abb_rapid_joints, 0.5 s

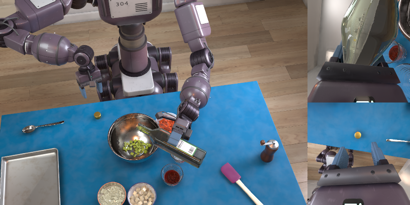R joints 79 76 -70 129 -110 76 -127, 538 -223 163, 35 2 -94, 36 -93 12, 62. L joints 56 19 -20 66 -117 16 -114, 867 70 179, 83 -55 1, -4 -7 -100, 61. Torso joints 231. Camera 1526 -76 1431, -57 7 -82, 15 99 -2
T_ROB_R: MoveAbsJ [78.6,75.7,-70.2,129.4,-110.2,75.6,-127.3], vmax, fine, tool0;
T_ROB_R: g_MoveTo 62.1;
T_ROB_L: MoveAbsJ [56.4,19.3,-19.8,65.8,-117.4,15.6,-113.7], vmax, fine, tool0;
T_ROB_L: g_MoveTo 61.3;
Set_torso [231.0];

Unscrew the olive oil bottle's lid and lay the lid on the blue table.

T_ROB_R: MoveAbsJ [78.5,75.8,-70.2,129.5,-110.3,75.6,-127.3], vmax, fine, tool0;
T_ROB_L: MoveAbsJ [56.3,19.3,-19.8,66.0,-117.6,15.7,-113.7], vmax, fine, tool0;
T_ROB_L: g_MoveTo 51.4;
